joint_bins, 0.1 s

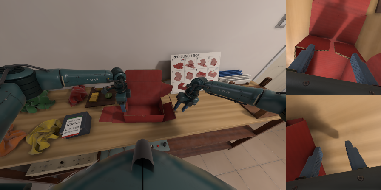R joints 76 49 -94 88 -88 68 -145, 492 -237 848, -1 22 -97, 1 -97 -22, 47. L joints 89 28 -104 88 -90 75 -28, 490 111 891, 0 -1 -100, 100 3 0, 72. Torso joints 408. Base. Head 0 44. Camera 108 -1 1340, 72 0 -69, 0 -100 0

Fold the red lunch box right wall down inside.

125 129 134 129 138 125 123 111 128 128 128 128 128 128 128 169 128 128 128 128 128 128
